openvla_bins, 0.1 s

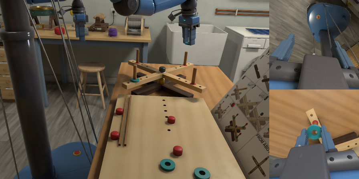R 264 -235 1097, 12 86 49, 47 38 -80, 34. L -293 -285 1218, -3 91 42, 39 40 -83, 94. Base. Camera 438, 3 -91 -42

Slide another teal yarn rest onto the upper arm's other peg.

126 133 130 123 125 133 66 128 128 128 128 128 128 255 128 128 128
